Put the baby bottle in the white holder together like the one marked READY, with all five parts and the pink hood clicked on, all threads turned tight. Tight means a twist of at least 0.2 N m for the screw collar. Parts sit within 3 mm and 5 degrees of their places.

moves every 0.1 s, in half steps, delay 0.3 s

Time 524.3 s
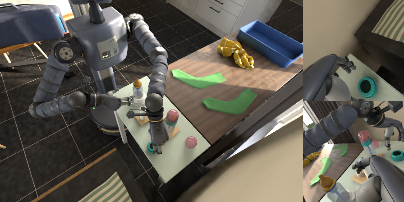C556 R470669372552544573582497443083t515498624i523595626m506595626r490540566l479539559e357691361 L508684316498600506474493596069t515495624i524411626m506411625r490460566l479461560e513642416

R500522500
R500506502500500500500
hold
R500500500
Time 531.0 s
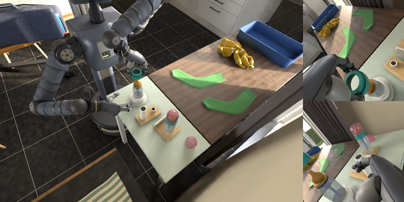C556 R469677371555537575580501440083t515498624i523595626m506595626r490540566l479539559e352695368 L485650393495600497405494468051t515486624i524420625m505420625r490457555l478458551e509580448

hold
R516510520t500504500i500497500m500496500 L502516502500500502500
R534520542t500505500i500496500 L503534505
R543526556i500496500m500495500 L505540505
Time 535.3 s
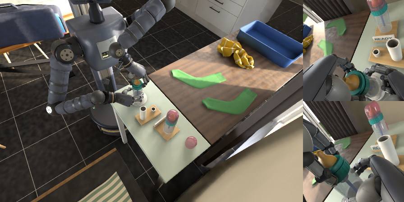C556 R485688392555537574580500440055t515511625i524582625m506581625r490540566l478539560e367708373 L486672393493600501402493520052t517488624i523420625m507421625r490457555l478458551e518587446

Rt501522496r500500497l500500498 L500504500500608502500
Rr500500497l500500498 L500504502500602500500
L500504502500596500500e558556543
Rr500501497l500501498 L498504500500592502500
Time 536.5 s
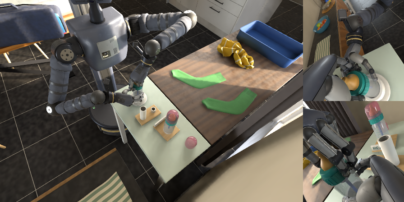C556 R485688392555537574580501440052t515513624i524580625m506579625r490541557l478541552e366708373 L486672393505600506568493573052t516487624i523420626m507420625r490457555l478458551e554622465

L500504502502608500500
L500504502500608500500e454512425
L502504502500608500500
L502504500500604498500e450498436
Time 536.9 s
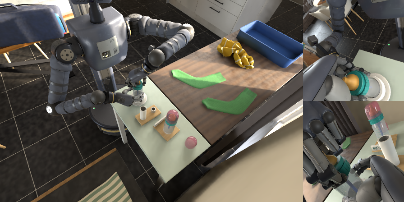C556 R485688392555537574580500440052t515513624i524580625m506580625r490543556l478541551e367708373 L485672393507600500600493495052t516487624i523420626m507420625r490457555l478458551e550632452

Re501502504 L500504500502570498500e464486460
L500504500502528498500
hold
L502504500500502500500
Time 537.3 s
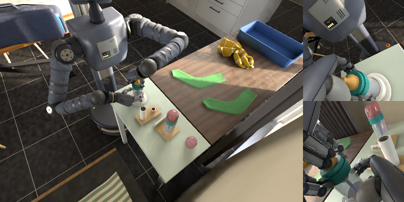C556 R485688392555537574580500440052t515513624i524580625m506580625r490543556l478541551e367708373 L485672393504600495566493425052t515487624i523420626m507420625r490457555l478458551e540634437

Lt499476496
Lt499480497i499510499m500510498
Lt500491499i500504499m500504499
L500506500498500498500t501500500i500499500m500499500
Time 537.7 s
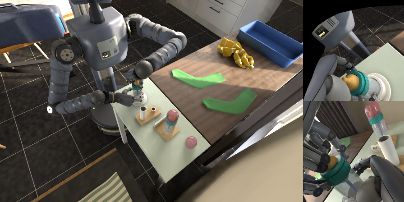C556 R485688391555537574580501440052t515513624i524580625m506580625r490543556l478541551e367708374 L485672393504600495556494417052t515488624i523420626m507420625r490457555l478458551e538632435

L500504500t501502500i500498500m500498500
L502502500498498500500t500503500i500497500m500497500
L500500500496466499500t500503500i500496500m500496500
L498498500496424497500t500505500i500494500m500494500r500502504l500501503e536492544
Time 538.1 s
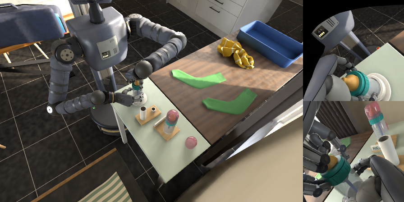C556 R485688391555537574580501440052t515513624i524580625m506580625r490543556l478541551e367708374 L485672393505600495556493417054t515489624i523420625m506420625r490457555l478458551e538632435

L500498500497402495500
L500498500497398495500t500502500r500502507l501502506e542480564
L498498500499398496500r500500504
L498498498499396496500r500500504l500500503e528466563
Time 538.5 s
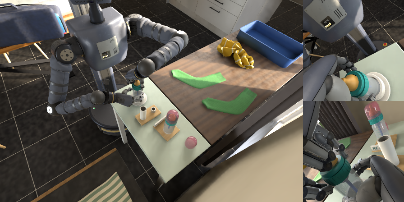C556 R485688391555537575580501440052t515513624i524580625m506580625r490543556l478541551e367708374 L485673393507600494570491429061t515492624i523416625m506416625r490457556l478458551e542632440

Rt502523496m499488497 L500498498499396496500l500500502
L500498498499398496500r500500502e511450553
L500498498500400498500r500500502
L500498498500402500500l501500501e489434534
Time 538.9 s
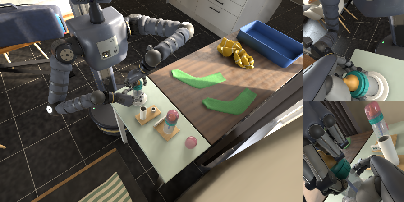C556 R485688391555537575580501440052t515513624i524580625m506580625r490543556l478541551e367708374 L485673393514599501599486499067t515495624i523412625m506412625r490459563l478461557e550626453

L500500498500404500500r500501501
L502500498500406500500e464418515
R500500500 L502500498500406500500
L502498500500404500500
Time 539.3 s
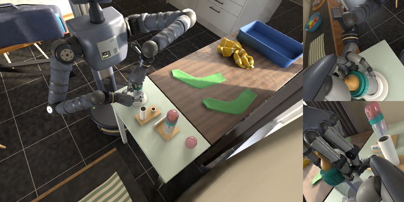C556 R485688391555537575580500440052t515513624i523580625m506579625r490543556l478541551e367708374 L485672393510599512564484575067t515495624i523412625m506412625r490459565l478461559e550614463

L502498500500400500500e441436479
L504500499500398500500
L502500500500398500500e430448463
L502500502500398500500
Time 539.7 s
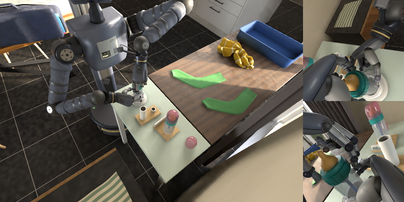C556 R485688392555537575580500440052t515513624i523580625m506579625r490543556l478541551e367708374 L486672393500599516499484599067t515495624i523412625m506412625r490460566l479461559e541598464

L502500502500398500500e427466458
L502500502500398500500
L502498502500398498500
L502500502502398500500e443492461
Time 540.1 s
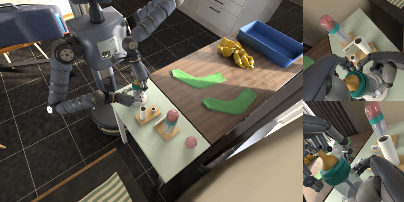C556 R485688391555537575580500440052t515513624i523580625m506579625r490543556l478541551e367708374 L486672393489599511430484569067t515495624i523412625m506412625r490460566l479461559e526586456

L500500502502418500500
L498500502500458500500
hold
hold
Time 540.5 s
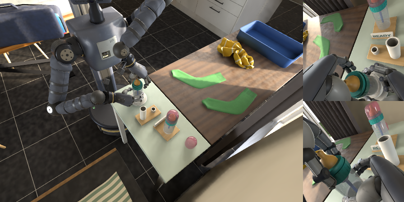C556 R485688391555537575580500440052t515513624i523580625m506579625r490543556l478541551e367708374 L486672393484599500401484499067t515495624i523412625m506412625r490460566l479461559e513582448

hold
L500500500t500494500i500505500m500505500
L500502500
L502500500t500494500i500505500m500505500
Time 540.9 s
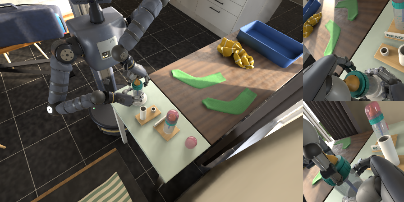C556 R485688392555537574580500440052t515513624i523580625m506579625r490543556l478541551e367708374 L486672393484599497403484481067t515495624i523412625m506412625r490460566l479461559e510582446

Lt500499500i500505500m500505500
Li500505500m500505500
Li500505500m500505500
Lt500494500i500501500m500501500
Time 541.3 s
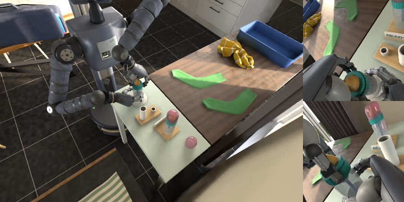C556 R485688392555537574580500440052t515513624i523580625m506579625r490543556l478541551e367708374 L486672393484599497403484481057t515490624i523418625m506417625r490460566l479461559e510582446

L500498500500508500500t501485499i500504499m500504499r500500498l500500498
L500500498500544500500t501477497i499508499m500508498r500500497
L501500496500584500500t501477497i499510499m500510498r500500497l501500497
L501500496500602500500t501477497i499512499m500511498r500500497e553506538
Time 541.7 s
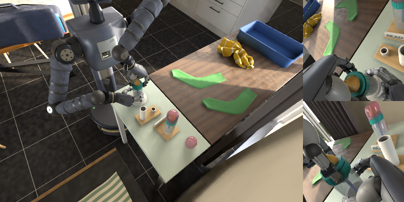C556 R485688391555537574580500440052t515513624i523580625m506579625r490543556l478541551e367708374 L486672393484599498403484482055t515491624i524420626m506420625r490460566l479461559e510582446

L498500498498606500500t500477497r500500497l501499498
L496500497498606500500r500500497l500500498
L496500497500606500500r500500497l500500498e573534544
L498500500502606500500
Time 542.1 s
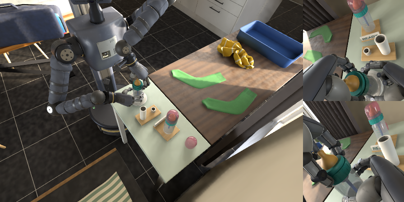C556 R485688391555537574580500440052t516513624i523580625m506579625r490543556l478541551e367708374 L486672393485599506407484533053t516488624i523420625m506420625r490460562l479461556e518583451

L496500501500604500500m500512497r500499497l500499498e570552537
Rt500522496i500489498 L496500501500600502500
L496500501500598500500
L498500502500596500500r500499499l500499499
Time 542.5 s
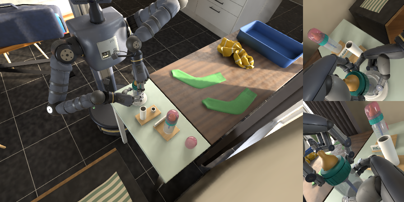C556 R485688391555537574580500440052t516513624i523580625m506579625r490543556l478541551e367708374 L486672392496599516470484594053t515488624i524420626m506420625r490460559l479460554e534591460

L498500502500596500500
L498500502500598500500
L500500502502600500500r499499499
L499500504502602500500
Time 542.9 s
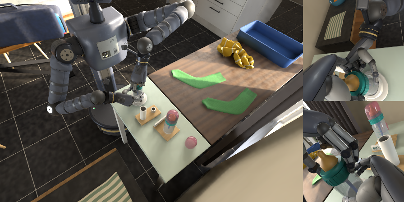C556 R485688392555537574580500440052t515513624i524580625m506579625r490543556l478541551e367708374 L485672392507599514541484590053t515488624i524420626m507420625r490459557l478459552e546605464

L499502504500606500500e494548452
L499502504500608500500
L499500504500606498500
L501500504500606498500e470522440
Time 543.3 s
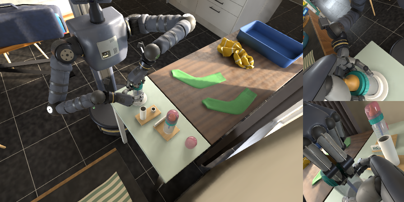C556 R485688392555537574580501440052t515513624i524580625m506579625r490543556l478541551e367708374 L485672393514599508588484545053t515488624i524420626m507420625r490458556l478458551e551621459

L503500505500606500500
L504500503500606500500e463510445
L504500503498606498500e461500451
L502500502498582498500e468486467
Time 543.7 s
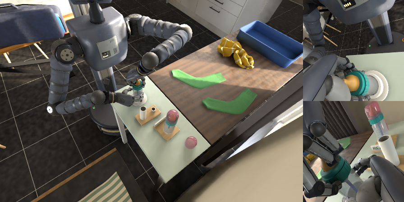C556 R485688392555537574580500440052t515513624i524580625m506579625r490543556l478541551e367708374 L485673393514599494589485458053t515488624i524420626m507420625r489458556l478458551e546628446

L500500500500538498500
L502500500
hold
L502500500500500500500
